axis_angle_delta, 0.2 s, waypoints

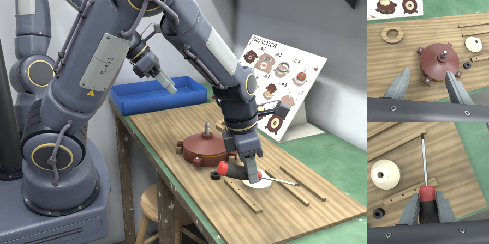R 456 -270 113, 24 -4 -97, -35 -94 -5, 27. L 413 85 216, 60 -25 -76, -32 -95 6, 58. Base. Camera 9 -875 568, 38 83 -41, 91 -42 0

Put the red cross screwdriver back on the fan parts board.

right position: 0.0 -3.2 -2.7; rotation: -0.29 -0.62 0.73 12.3; gripper: 0.0
left position: 0.6 4.5 -0.9; rotation: 0.19 0.41 0.89 6.7
base: 0.0 0.0 0.0
